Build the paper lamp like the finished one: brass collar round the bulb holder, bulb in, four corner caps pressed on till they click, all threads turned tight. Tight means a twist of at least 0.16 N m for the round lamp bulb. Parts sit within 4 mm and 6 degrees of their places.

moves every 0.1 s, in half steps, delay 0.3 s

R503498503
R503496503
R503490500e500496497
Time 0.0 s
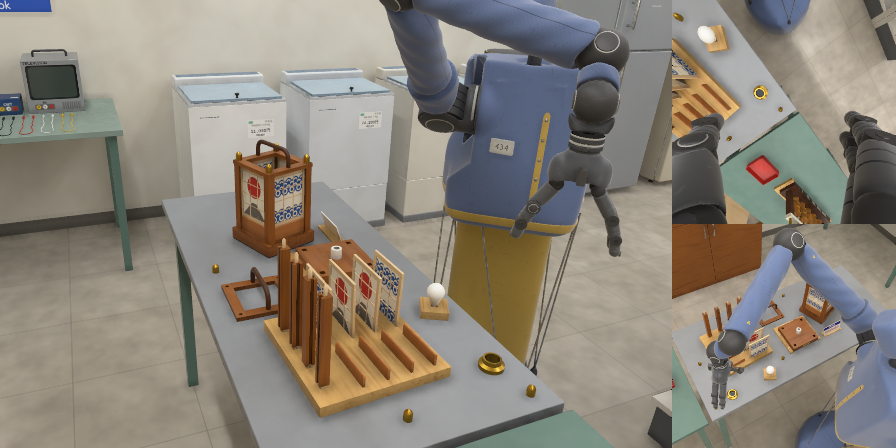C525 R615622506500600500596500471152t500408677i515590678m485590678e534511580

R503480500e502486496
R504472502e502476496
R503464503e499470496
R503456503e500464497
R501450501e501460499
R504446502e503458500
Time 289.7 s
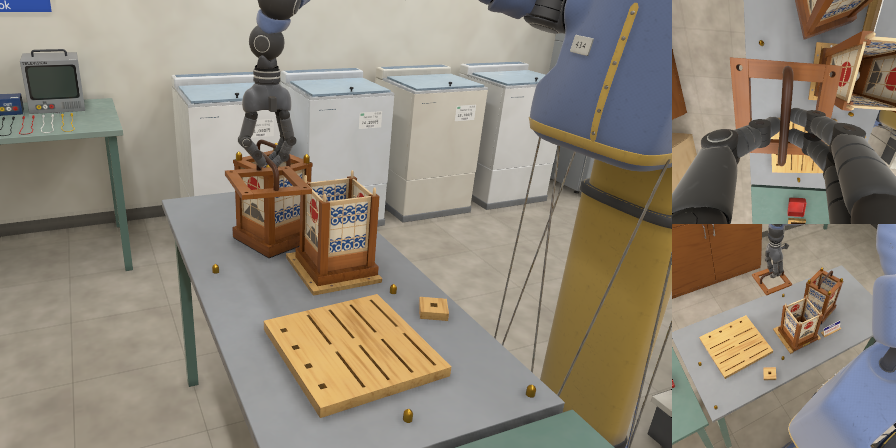C525 R464610579500600499592501539007t500485676i515515678m485515678e511488674

R603522566e513518574
R601520566e515518572
R595518562e517514566
R581516553
R563518541502500498500
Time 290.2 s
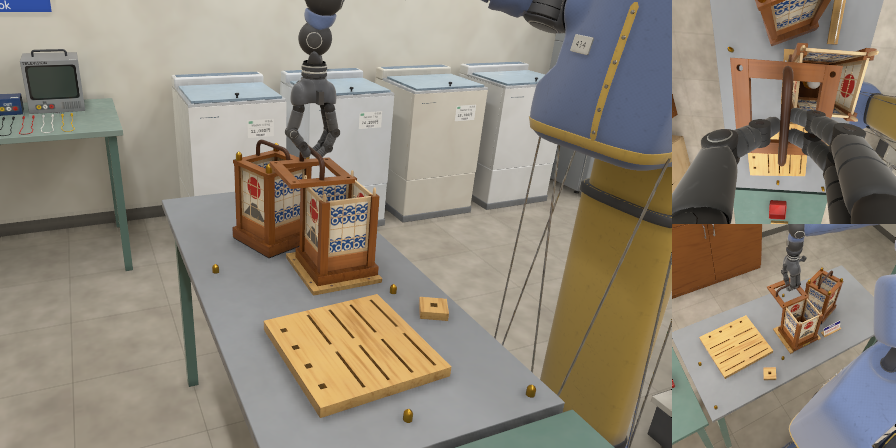C525 R489612598499600500592501539007t500485676i515515678m485515678e515487697

R536522521
R514524504
R504514498
R502502498
hold
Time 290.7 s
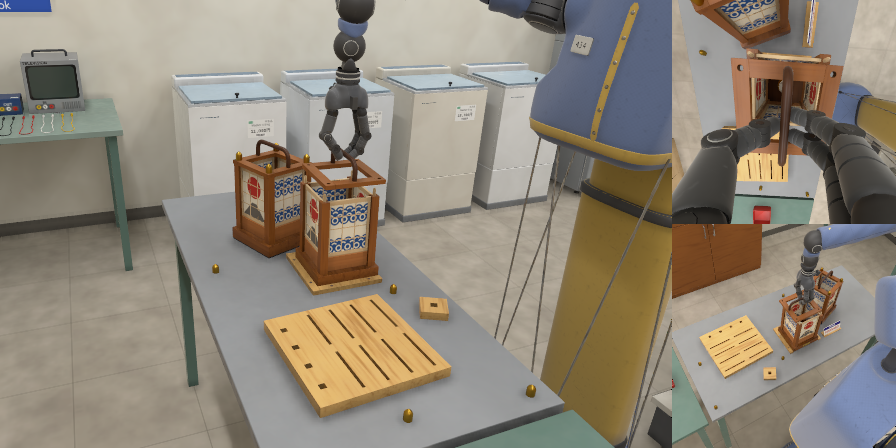C525 R507617610499600500592500539007t500485676i515515678m485515678e518491709

hold
hold
hold
hold
hold
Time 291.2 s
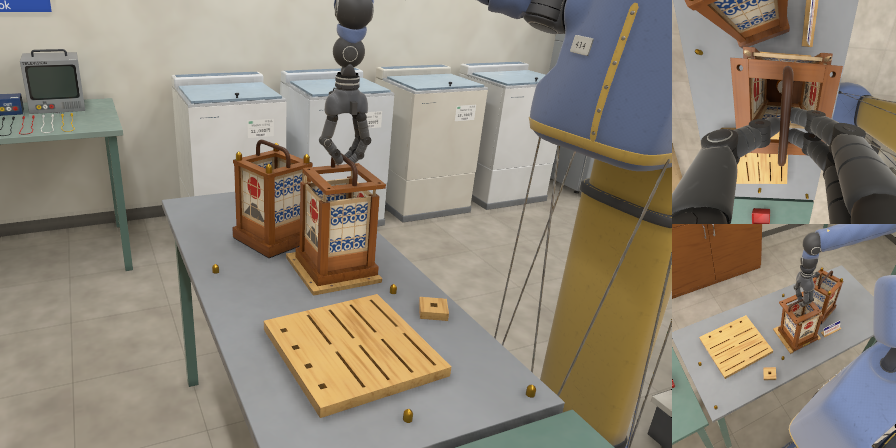C525 R507619610500600501592499539007t500485676i515515678m485515678e518492709

hold
hold
R504496502
R502498506
R498498510
R498498510498502498500
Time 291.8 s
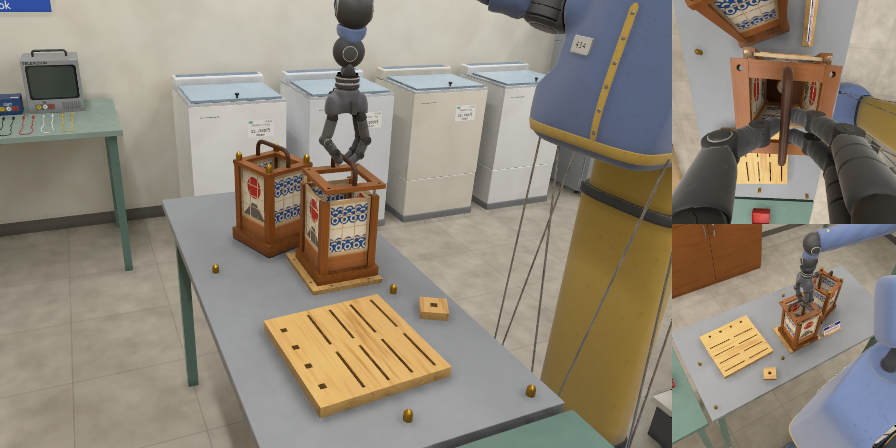C525 R507619610500600501592499539007t500485676i515515678m485515678e518492709

R498498510
R498500510
R500500508
R500498508
R500500508
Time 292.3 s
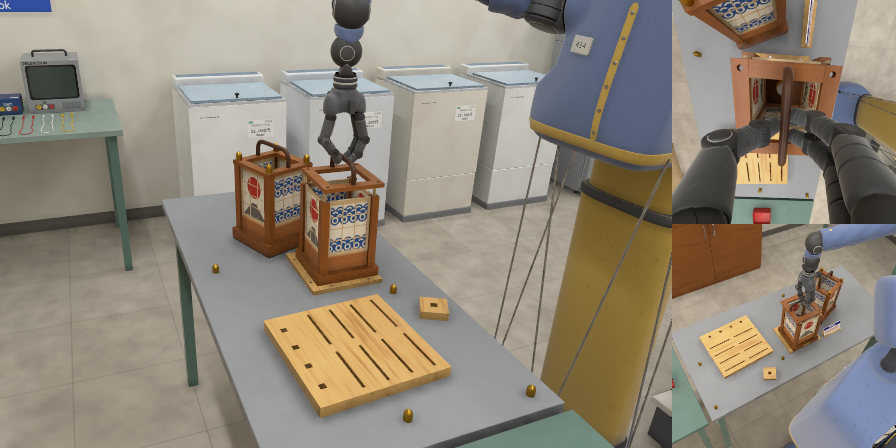C525 R506620613501600500592499539007t500485676i515515678m485515678e518493712

R498502508
R500504508500500498500
R500504506
R500506504
R502506500
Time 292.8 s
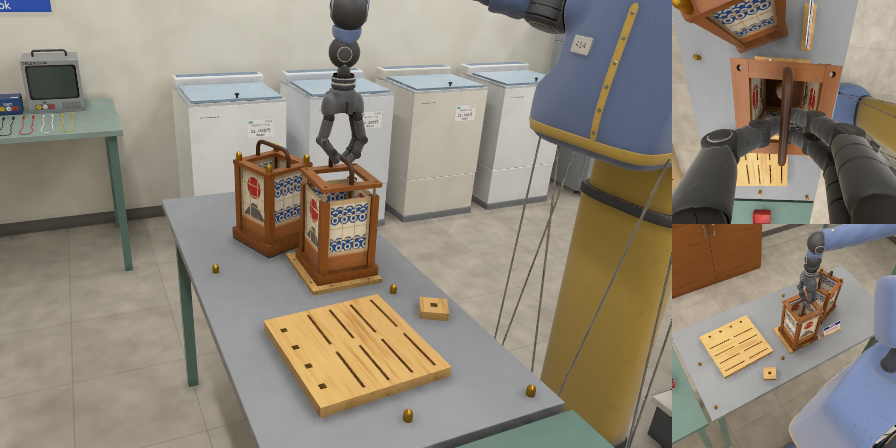C525 R505621615501600500592499539007t500485676i515515678m485515678e519494714

R504508500
R504508498e498504500
R504508498e498504498
R504506498e500504504
R504508500
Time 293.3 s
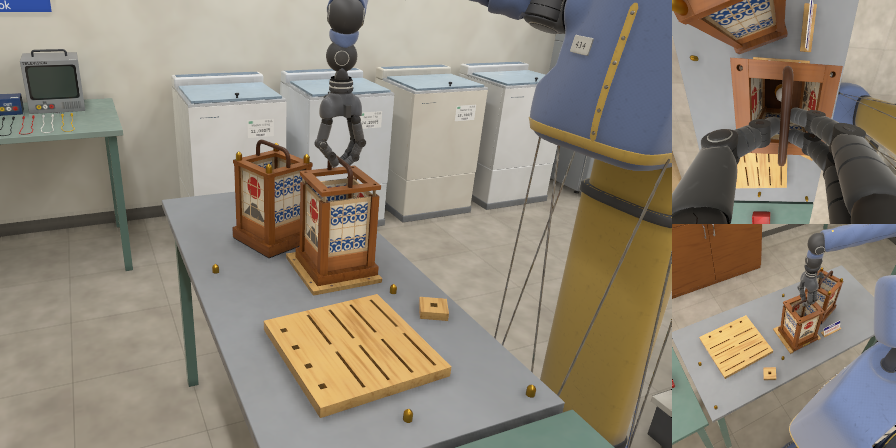C525 R505624616502600500592498539007t500485676i515515678m485515678e519496715

R502506500
R502506498
R504508498
R504506498
R504502500
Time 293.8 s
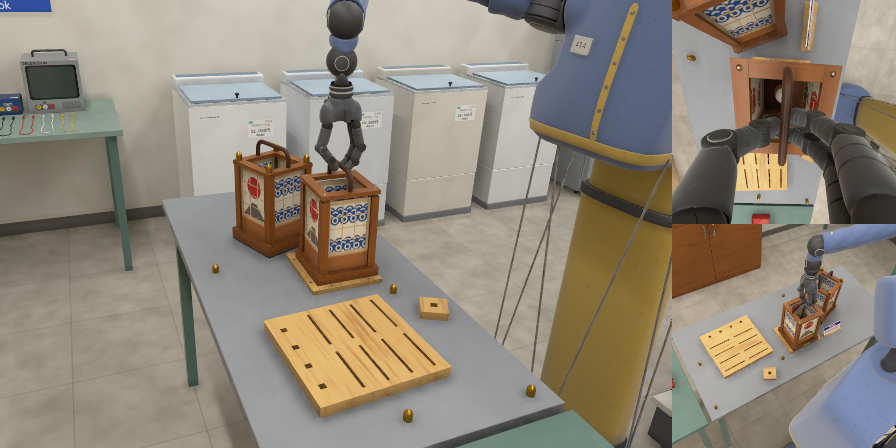C525 R505626616502600500592498539007t500485676i515515678m485515678e518496714

hold
R504500500
hold
Rt500508497i500493497m500493497
Rt500502499i500498499m500498499
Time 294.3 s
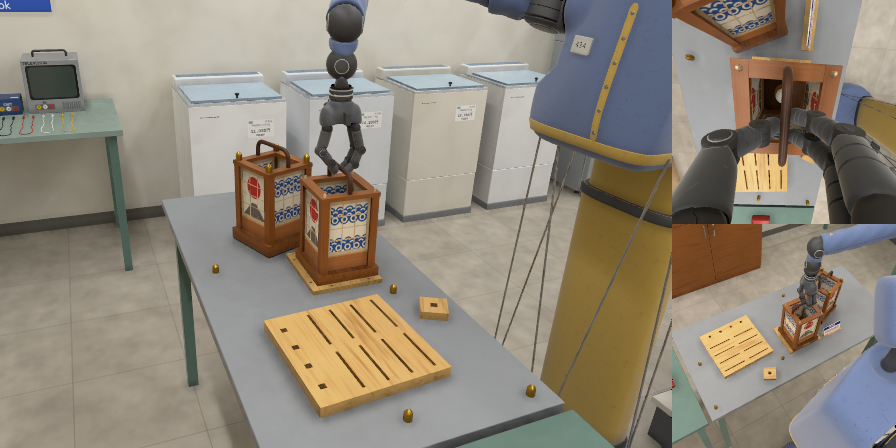C525 R505628616502600500592498539007t500485676i515515677m485515678e518497714

Rt500499500i500501500m500501500
Rt500497500i500503500m500503500
Rt500496500i500504500m500504500
Rt500495500i500505500m500505500
Rt500493500i500506500m500506500
Rt500494501
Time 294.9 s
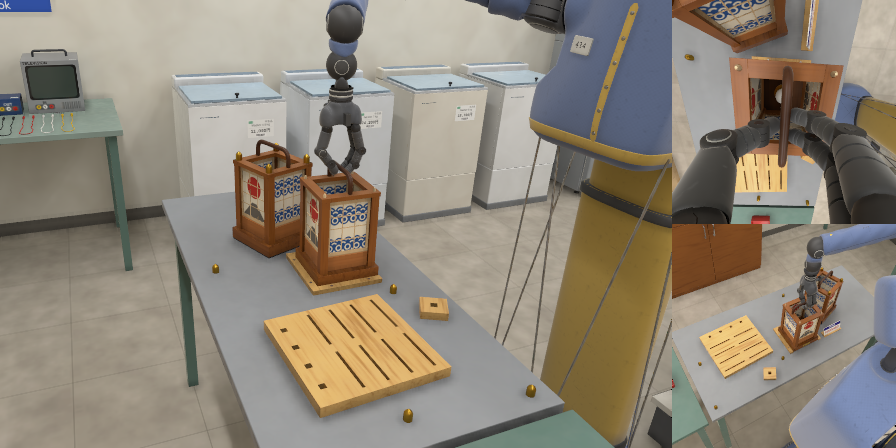C525 R505628616502600500592498539010t500484676i515516677m485516678e518497714

Ri500503501
Rm500502501
R502492498
R502474500
R504450500
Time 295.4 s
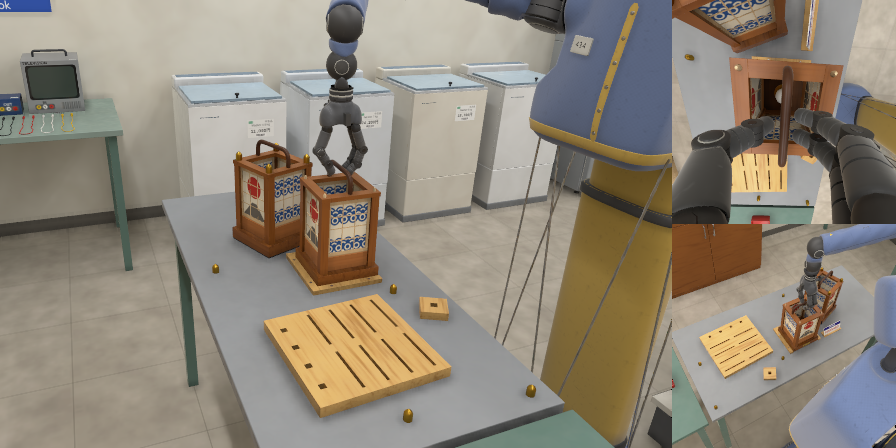C525 R505628616502600500592498539025t500475677i515523678m485523678e518497714

R504424498m500499500e514466516
R510412492500502500500e514460510
R534424475500512500500e506466492
R565450453502522500500e494474474
R585488437502532500500e481492448
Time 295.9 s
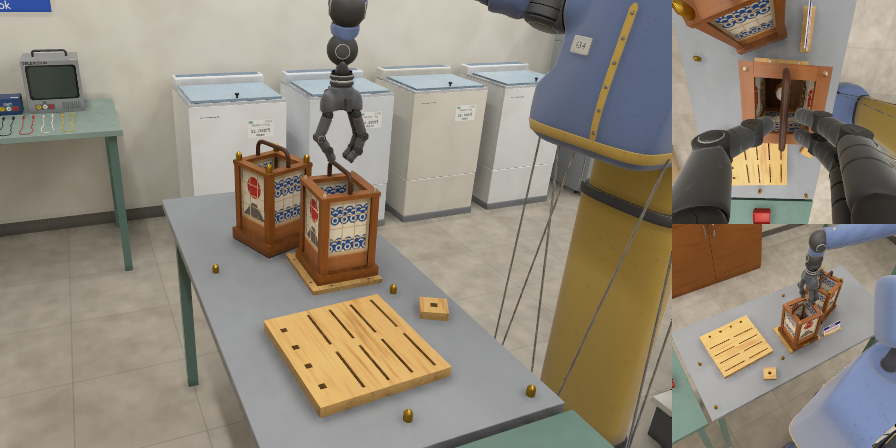C525 R505617616502600500592498539026t500475677i515524678m485524678e520493716

R595518428502536500500e473504432
R597534428500536500500e471514421
R595542432500536500500
R587558439500534500500
R575580449500528500500
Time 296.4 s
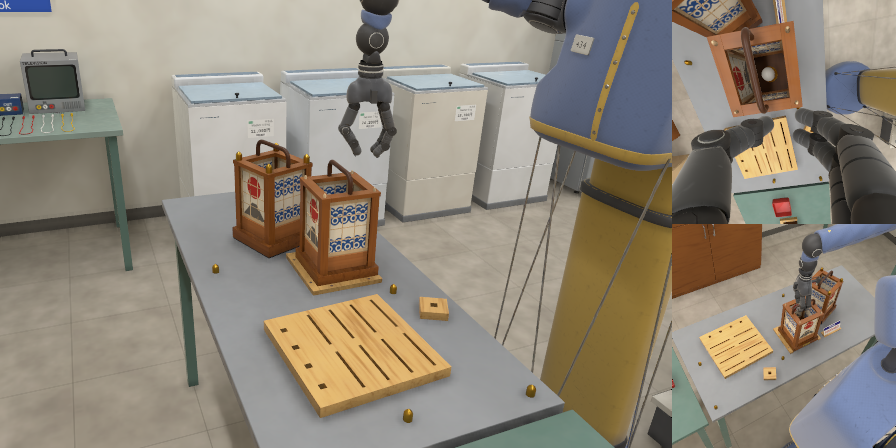C525 R523612602501600500599499515026t500475677i515524678m485523678e517487705

R553598463498520500500e475566434
R532612477498512500500e479576452
R516620488e482586470
R506622498e486588486
R502622502
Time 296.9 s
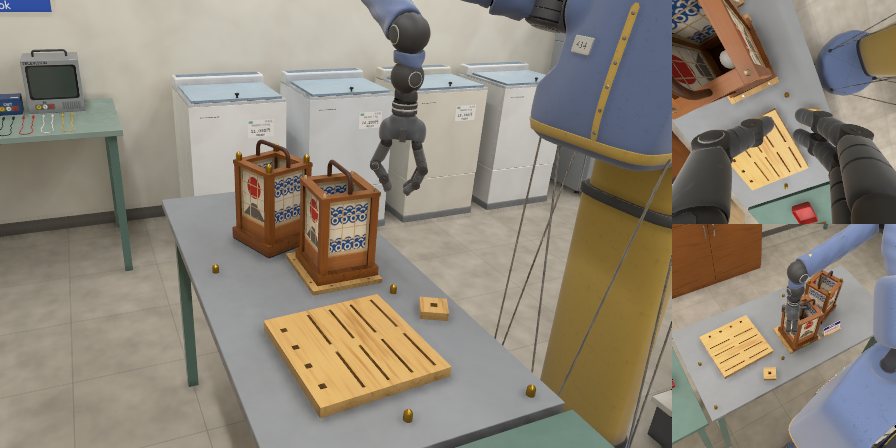C525 R542632588500600500599500490026t500475677i515524678m485523678e510497681

R500620500
R500620500e496588490
R500614500e498578490
R500598500498500502500e502572494
R500578502e504560498
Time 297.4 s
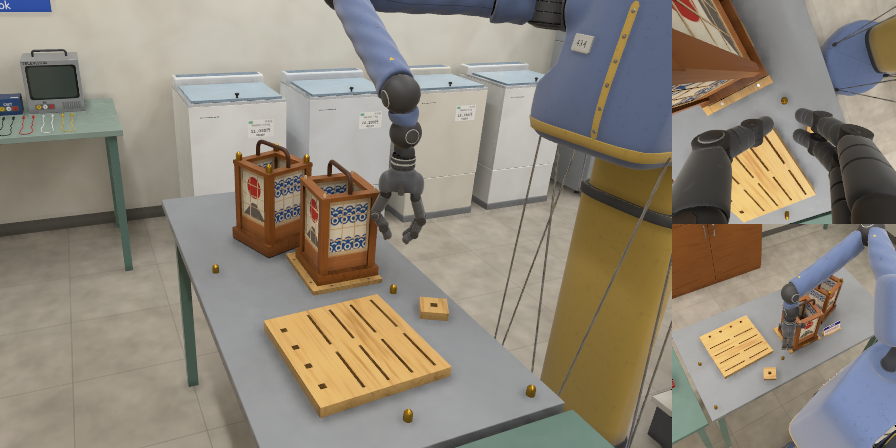C525 R543665588501600500599499489026t500475677i515524678m485523678e506520672

R500558502e504546502
R500538500e502528502
R502516500
hold
hold
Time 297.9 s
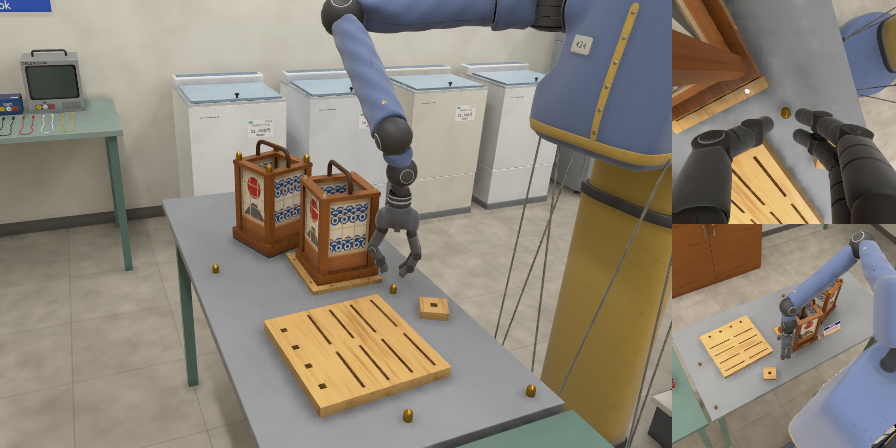C525 R543687588500600500599500489026t500475677i515524678m485523678e506537668

hold
hold
R502514496
R500530496
R502538496
R502536496e506542508
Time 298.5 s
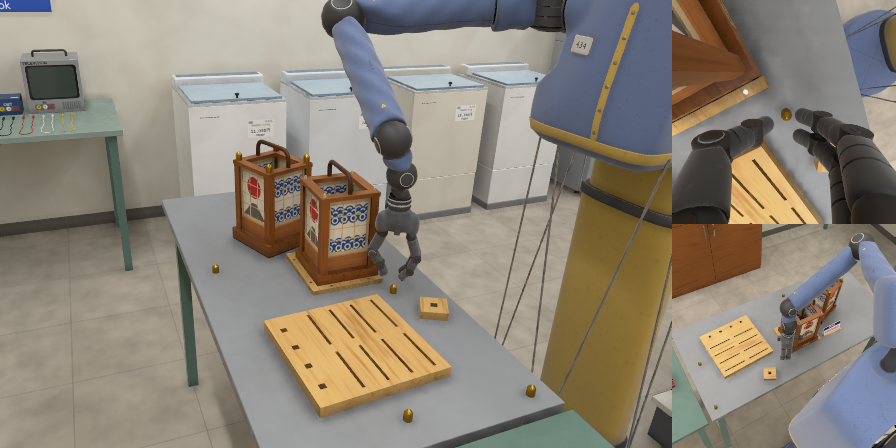C525 R543689588500600500599500489026t500475677i515524678m485523678e506538668

R502530498e508548518
R502522500e508542520
R502512500e506526512
hold
hold
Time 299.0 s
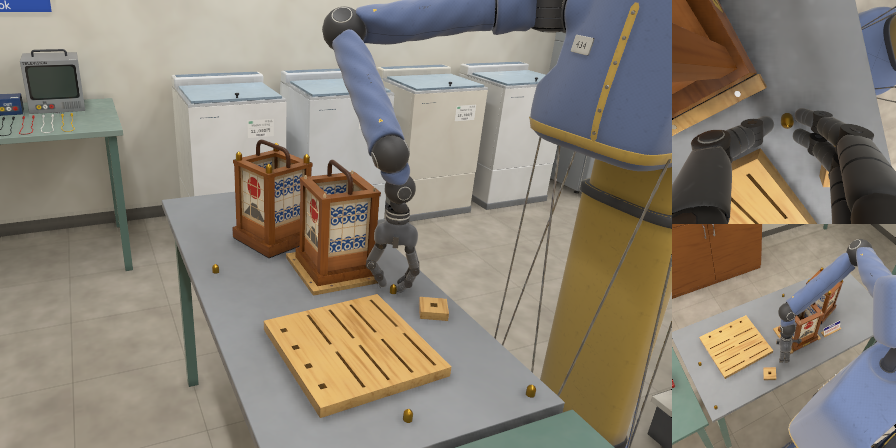C525 R543698587500600500599500489026t500475677i515524678m485523678e508547668

Rt500505500i500495500m500495500
Rt500511500i500494500m500494500
Rt500505500i500494500m500494500
Rt500506500i500494500m500494500
Rt500502499i500498499m500498499
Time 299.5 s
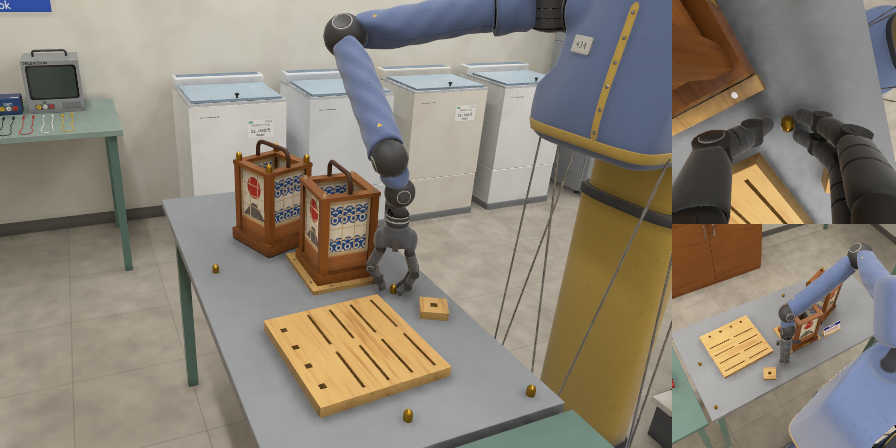C525 R543700587500600500599500489024t500476677i515523678m485522678e508550669

Rt500506498i500497498m500497498
Rt500508497i500495498m500495498
Rt500507498
hold
Rm500495498
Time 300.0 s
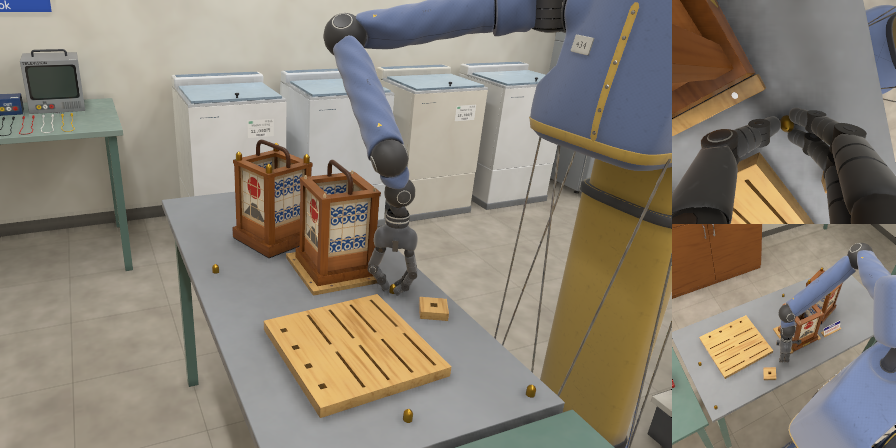C525 R543700587500600500599500489009t500485676i515516678m485516678e508550669

Ri500495498
hold
Rt500506497i500494498m500494498
R502492500t500507497
R502470500
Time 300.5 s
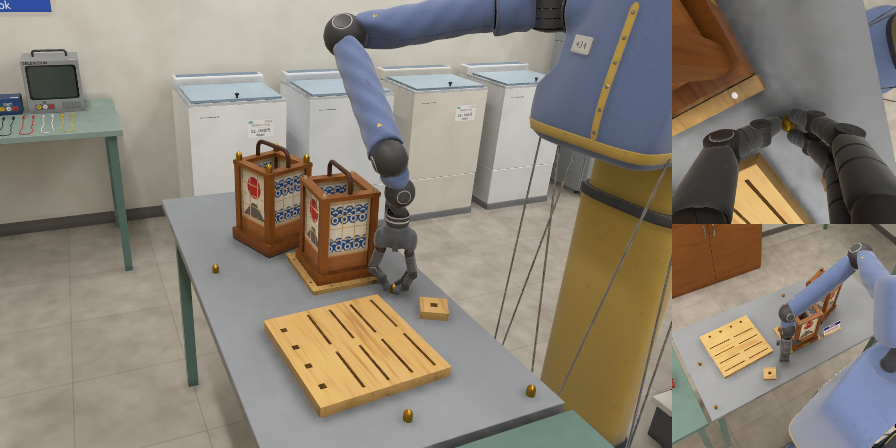C525 R543700587500600500599500489007t500486676i515515678m485515678e508550669

R502442500
R504410498i500494498e492442516
R506388500t500508497i500493498m500494498e492426518
R504372498e494418520
R502368498e496416524
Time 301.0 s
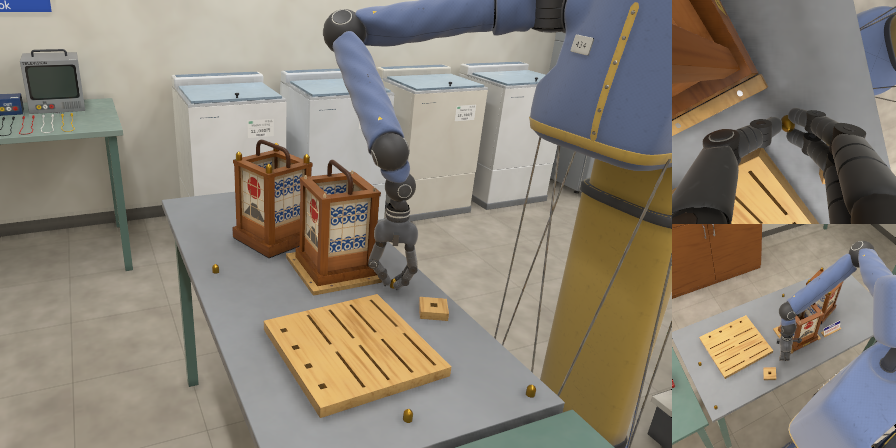C525 R542694587500600499599500489006t500486676i515515678m485515677e508547671

R502368500m500494498e498416522
R502366500e504414518
R504366498e506414518
R502366500e510414522
R494366504502502500500e511414534
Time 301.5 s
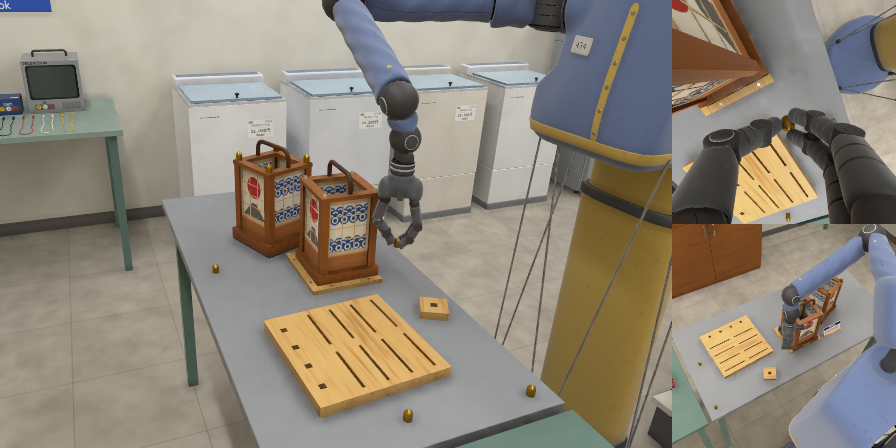C525 R543662587500600499599500489005t500487676i515515678m485514677e506525676

R484372512502508498500e517422544
R460386525502516498500e521436568
R435406541502524500500e525452584
R413436555502534500500e526472592
R399458562500538500500e528490592
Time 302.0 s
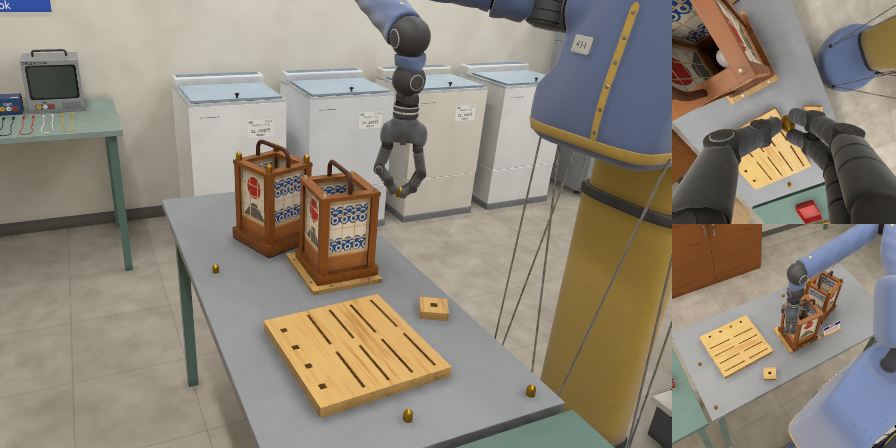C525 R541628589500600499599500486005t500487676i515515678m485514677e509502684

R393478566500540500500e527504588
R391486568502540500500
R393486566502540500500
R393486566502542502500
R395488566500542502500e521488542
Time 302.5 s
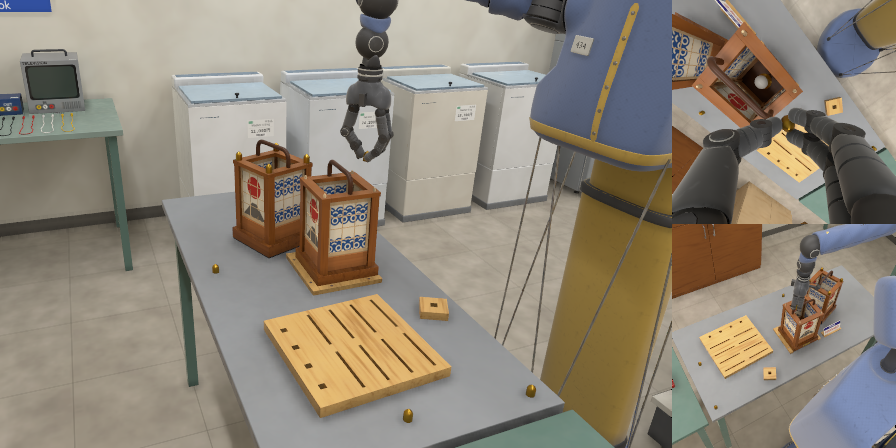C525 R517612603500600499591499458005t500487676i515515678m485514677e516496707

R399496566500538502500e519478532
R421522551502530502500e508502518
R449554531502520502500e496530506
R476570514e490538496
R494568502e490536496
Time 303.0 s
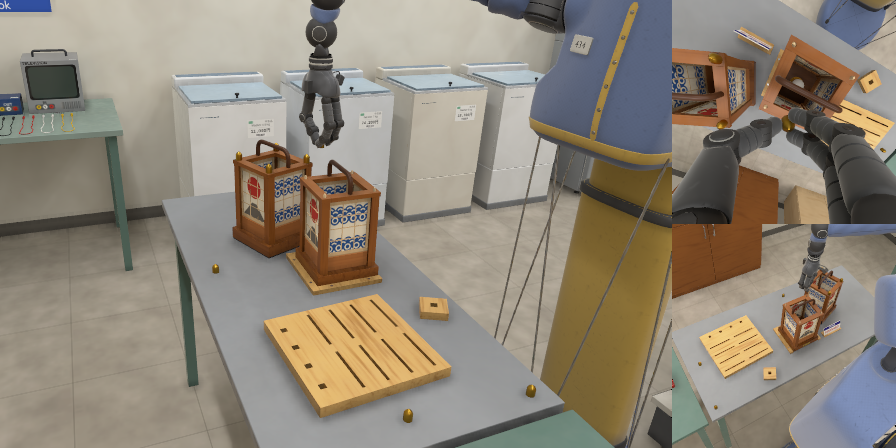C525 R488610622501600499569499428005t500487676i515515678m485514677e522495721

R504556498500500502500e492530496
R506536498e494520494
R506516500
R504502498500500502500
hold
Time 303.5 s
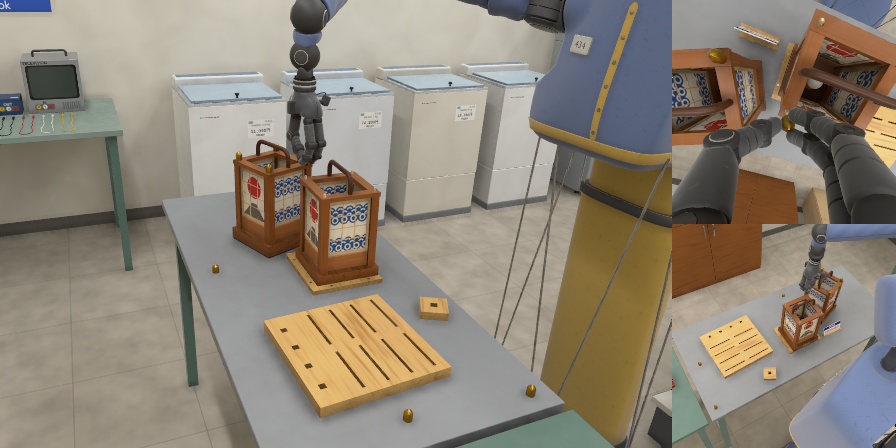C525 R481627626501600500562499422005t500487676i515515678m485514677e520502720

hold
hold
hold
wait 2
Ri500492497m500495499
hold
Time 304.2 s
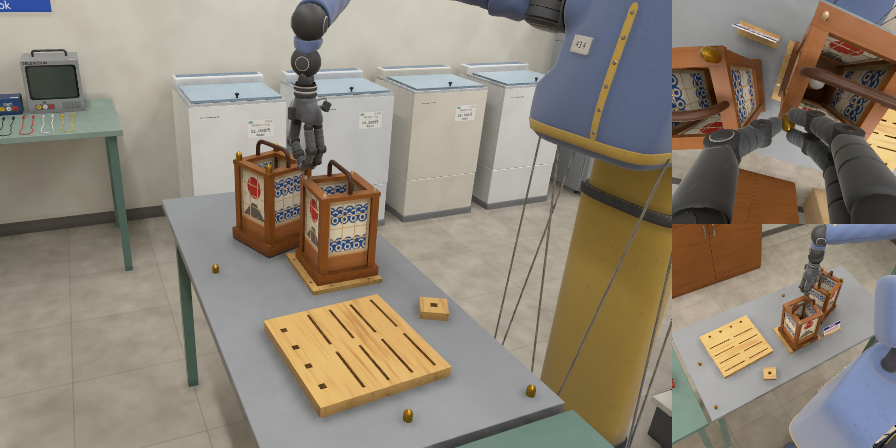C525 R481629626500600500562500422005t500487676i515515678m485514677e520503720

hold
R504498498t500505498i500495498m500497499
R506500498
R506502498
R506504500
R504506500
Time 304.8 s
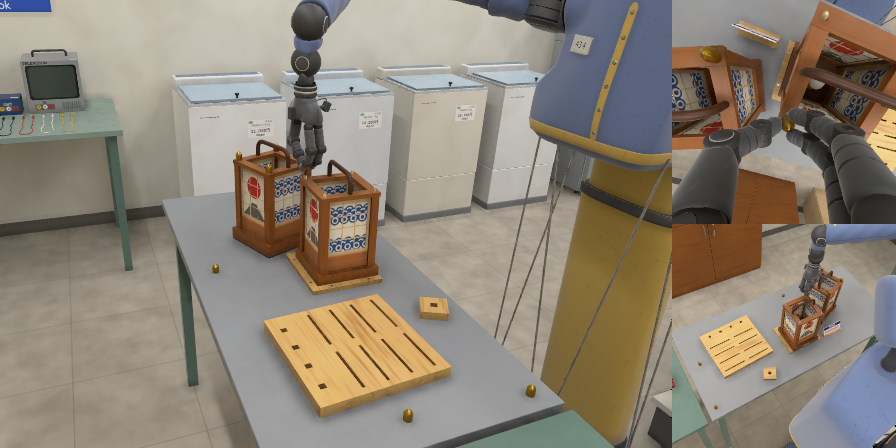C525 R481629626500600500562500422006t500487676i515515678m485514678e520503720

R504508500
R504508498
R504506498
R502506498
R502506500
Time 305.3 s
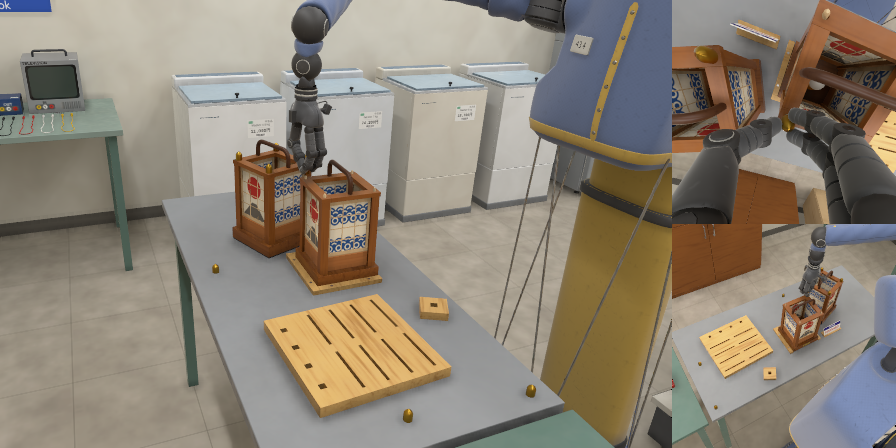C525 R481631626500600500562500422006t500486676i515515678m485514678e519504720

R504504500
hold
hold
hold
hold
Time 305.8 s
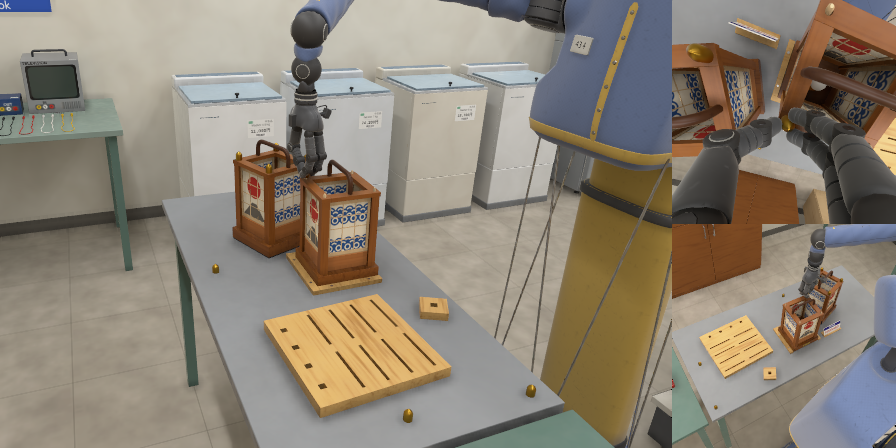C525 R481634626500600500562500422006t500486676i515515678m485514678e519505719

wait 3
R504496496t500503499i500497499m500498499
Rt500499500i500499500m500499500
Rt500499500i500502500m500502500
R502498500t500498500i500503500m500503500
Rt500497500i500504500m500504500
hold
Rt500498500i500501500m500501500
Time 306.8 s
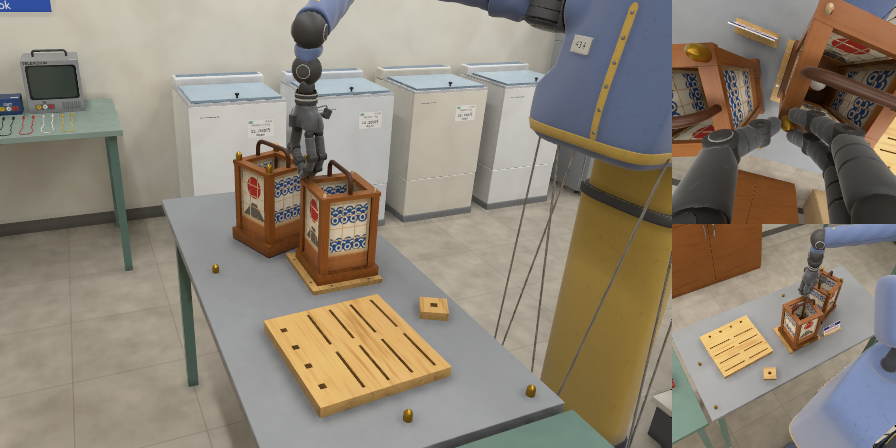C525 R482634626500600500562500422008t500485676i515515678m485515678e519505719

R504496498t500498500
hold
R504494498
R504490498502500502500
R506486498508500506500
R508482494512500510500
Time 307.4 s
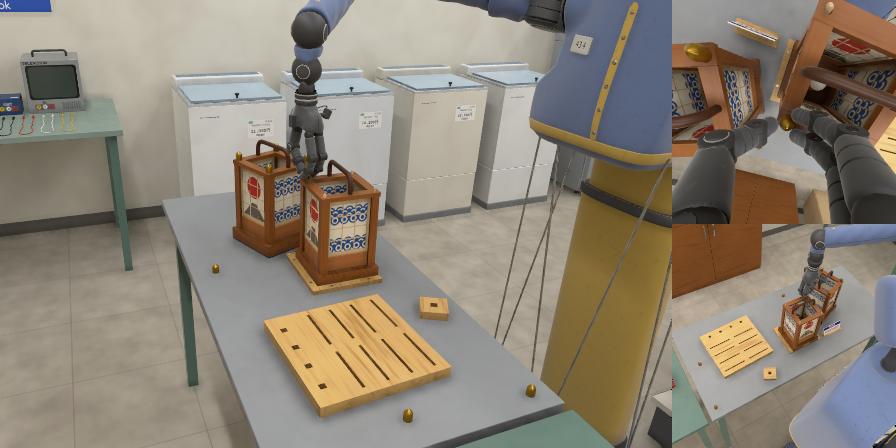C525 R482634626500600500562500422016t500481677i515519678m485518678e519505719

R512480488514500512500
R516480484514500510500
R518484480514500510500
R516490482514500510500
R516494482512500508500e487484452
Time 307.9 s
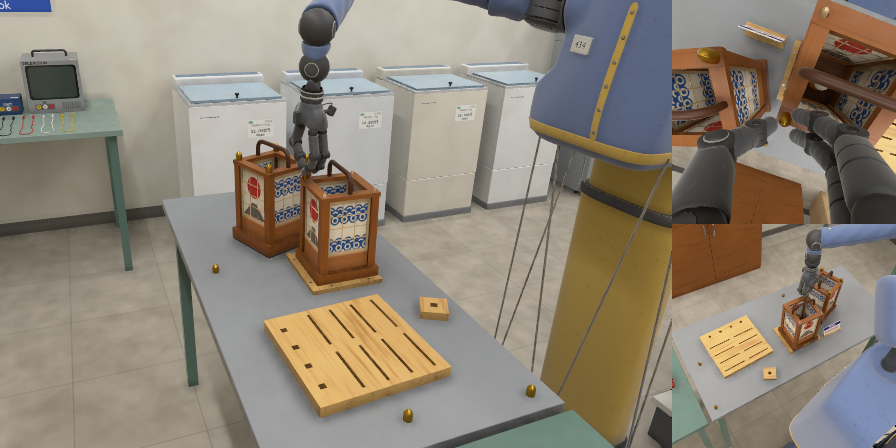C525 R483630625493599508562511422016t500480677i515519678m485518678e517502714

R512496488508500506500e491490464
R508498494
R506502498
R504506500
R502506498
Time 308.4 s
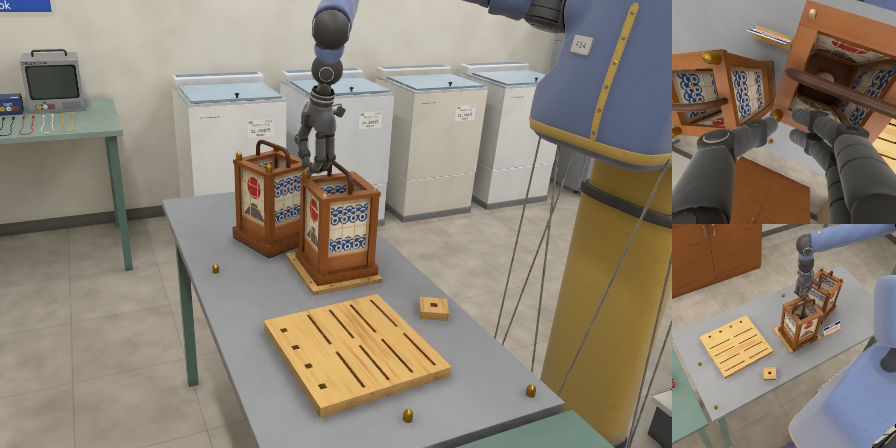C525 R486629621486597517561522424016t500480677i515519678m485518678e514498703

R502506498
R502508498
R504510498t500499500
R504512500t500499501
R504516500t500499501
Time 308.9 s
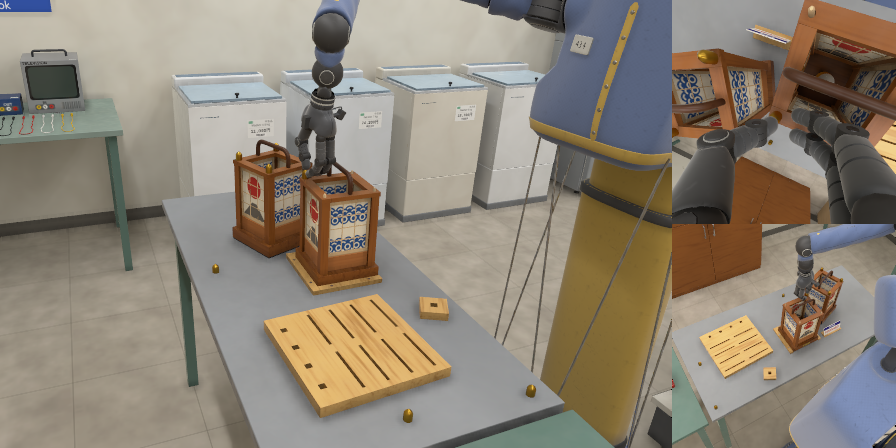C525 R486631621486597517561522424015t500481676i515519678m485518678e514499702

R502518500
hold
Rt500499502
hold
hold
